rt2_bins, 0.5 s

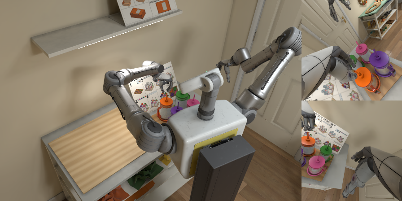R 489 -466 386, 0 0 -100, 100 0 0, 104, tips 9 -10 133, 25 112 135, 7 113 135, -11 113 131. L 631 -134 273, 0 -3 -100, 8 100 -3, 17, tips 16 -33 134, 25 -66 135, 7 -67 135, -11 -43 70. Base. Camera -547 536 1320, 69 -33 -64, -42 -91 1

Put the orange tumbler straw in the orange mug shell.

0 128 128 128 128 128 128 0 128 128 128 128 128 128 128 128 128 128 128 128 97 187 168 132 127 128 122 126 140 128 128 115 128 128 115 128 128 128 129 128 128 128
